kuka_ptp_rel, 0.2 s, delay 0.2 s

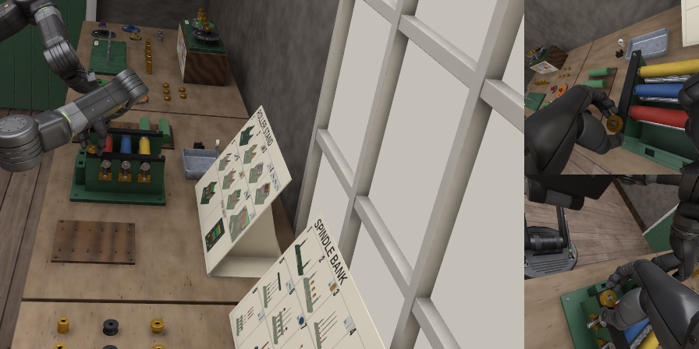R joints 112 25 -82 68 131 -98 -78, 523 -86 139, 0 0 -100, -64 77 0, 33, tips 15 23 124, 24 70 125, 6 70 125, -10 40 66, -21 39 60. L joints 137 17 -109 101 89 -94 118, 524 70 138, 0 0 -100, -77 -64 0, 32, tips 15 -23 125, 24 -71 125, 6 -71 125, -10 -41 66, -21 -39 59. Torso joints 147. Base. Camera 559 -1701 918, 22 87 -45, 97 -17 15

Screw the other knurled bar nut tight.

R: GRIP(22.6)
R: SET_thumb({thumb_x 0.0, thumb_y 3.4, thumb_z 0.0})
R: SET_index({index_x 0.0, index_y -3.5, index_z 0.0})
R: SET_middle({middle_x 0.0, middle_y -3.5, middle_z 0.0})
L: GRIP(10.8)
L: SET_thumb({thumb_x -0.1, thumb_y -3.1, thumb_z 0.0})
L: SET_index({index_x 0.0, index_y 3.5, index_z 0.0})
L: SET_middle({middle_x 0.0, middle_y 3.4, middle_z 0.0})
